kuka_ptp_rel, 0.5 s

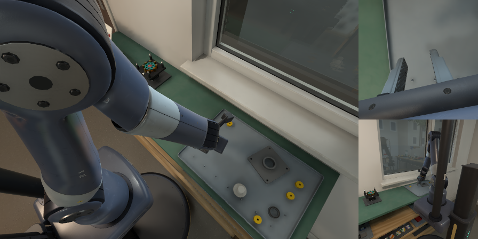R joints 24 32 115 41 19 -73, 440 -114 111, 37 8 -93, 20 -98 0, 39. Torso joints 557. Base. Camera 207 -234 691, 32 40 -86, 70 -71 -7

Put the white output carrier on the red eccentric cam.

PTP_REL {A1 21.25, A2 5.22, A3 -5.09, A4 9.17, A5 4.33, A6 -20.10}
